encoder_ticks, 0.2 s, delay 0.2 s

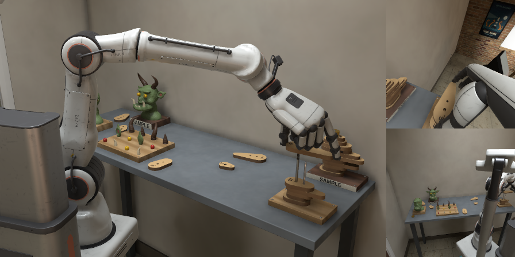R joints 72 1 99 -28 47 45, 255 -604 1059, 33 -15 -93, -39 -92 1, 94, tips 22 -12 175, 21 143 178, 9 64 89, -14 61 79, -31 60 72. Torso joints 384. Base. Camera -864 -646 1513, 89 30 -35, 31 -95 -1
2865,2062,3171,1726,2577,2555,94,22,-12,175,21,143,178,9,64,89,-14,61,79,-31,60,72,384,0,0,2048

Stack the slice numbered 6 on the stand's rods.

2856,2071,3178,1718,2558,2582,78,22,3,178,22,128,181,9,64,89,-14,61,79,-31,60,72,384,0,0,2048
